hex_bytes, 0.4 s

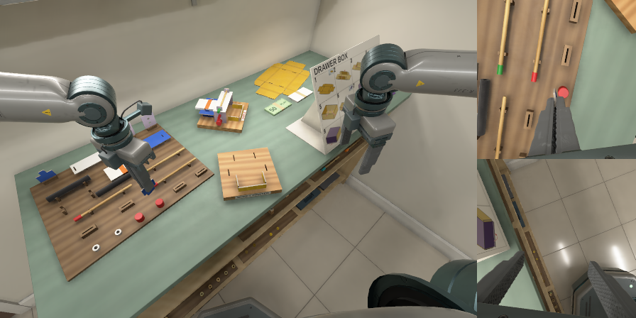R 326 451 405, 21 98 3, 16 0 -99, 100. L -244 480 320, 5 100 -1, 90 -5 -44, 2. Base. Camera 576, 0 76 65, 100 0 0

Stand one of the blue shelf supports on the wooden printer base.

804801802800800800380BCFACD8417AC8225E3FFF800800800
